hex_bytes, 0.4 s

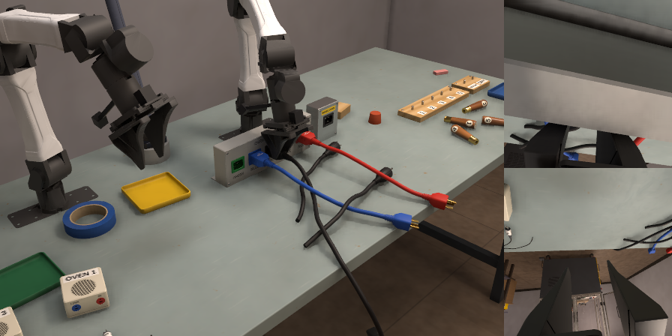R -210 502 935, 50 81 -30, 51 1 86, 52. L 49 661 1241, 16 97 -18, 73 1 68, 33. Camera 713, -1 49 87, 100 3 0

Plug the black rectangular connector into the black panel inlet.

8008018008008008004DF8398047F27D48087F5B10
